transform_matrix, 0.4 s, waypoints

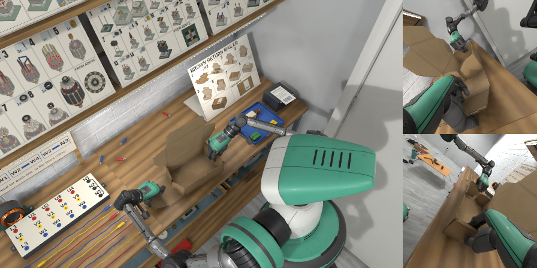R 498 -118 47, 5 14 -99, 18 97 15, 4, tips 15 38 124, 23 57 125, 6 58 125, -10 43 58, -21 40 52. L 534 205 16, 1 -22 -98, -6 97 -22, 16, tips 17 -25 107, 17 -68 108, 6 -44 74, -10 -41 66, -21 -39 59. Base. Camera -110 576 1410, 44 -43 -79, -69 -73 1
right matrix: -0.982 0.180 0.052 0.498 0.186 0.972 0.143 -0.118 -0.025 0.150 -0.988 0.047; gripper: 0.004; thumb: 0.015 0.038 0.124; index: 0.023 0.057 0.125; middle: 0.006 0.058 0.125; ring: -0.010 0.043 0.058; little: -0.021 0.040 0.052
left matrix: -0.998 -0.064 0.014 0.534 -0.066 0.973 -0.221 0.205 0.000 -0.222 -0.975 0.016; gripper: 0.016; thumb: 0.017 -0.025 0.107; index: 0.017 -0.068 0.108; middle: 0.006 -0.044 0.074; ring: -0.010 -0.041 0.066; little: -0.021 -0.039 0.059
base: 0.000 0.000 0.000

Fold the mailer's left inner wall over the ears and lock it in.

right matrix: -0.982 0.184 0.043 0.497 0.188 0.972 0.143 -0.119 -0.015 0.148 -0.989 0.040; gripper: 0.000; thumb: 0.018 0.060 0.116; index: 0.022 0.047 0.121; middle: 0.005 0.051 0.121; ring: -0.010 0.044 0.055; little: -0.022 0.042 0.051
left matrix: -0.998 -0.062 0.013 0.531 -0.064 0.987 -0.146 0.168 -0.004 -0.146 -0.989 0.066; thumb: 0.017 -0.024 0.106
